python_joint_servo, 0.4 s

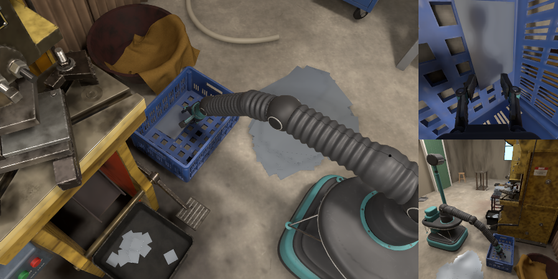R joints 7 94 45 -1 12 91, 863 -98 46, 48 -6 -87, 87 -11 49, 50. Torso joints 122. Camera 376 523 1332, 24 -40 -89, -81 -58 4
arm.servo_j([0.121, 1.643, 0.779, -0.016, 0.209, 1.589])
arm.gripper.move(0.050)
torso.move(0.122)

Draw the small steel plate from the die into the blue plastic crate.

arm.servo_j([0.121, 1.468, 1.061, -0.032, 0.102, 1.606])
